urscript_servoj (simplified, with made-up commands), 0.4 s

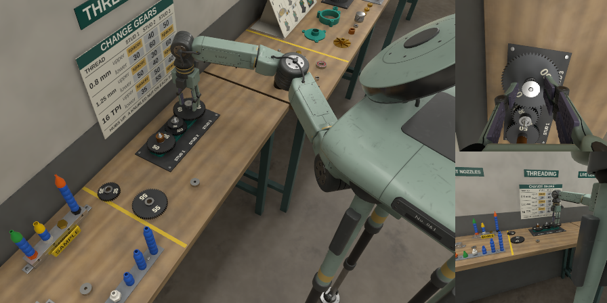R joints 32 101 -87 70 -81 96 105, 843 43 87, 0 0 -100, -91 -41 0, 47. Torso joints 618. Base. Camera -24 648 1015, 48 -44 -76, -68 -73 0
servoj([0.5560, 1.7653, -1.5223, 1.2302, -1.4065, 1.6800, 1.8332])
rq_move(154)
set_torso([0.618])
set_base([0.000, 0.000, 0.0000])

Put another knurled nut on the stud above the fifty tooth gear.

servoj([0.5575, 1.8008, -1.4967, 1.2596, -1.3842, 1.7082, 1.8137])
set_base([0.000, 0.000, -0.0001])
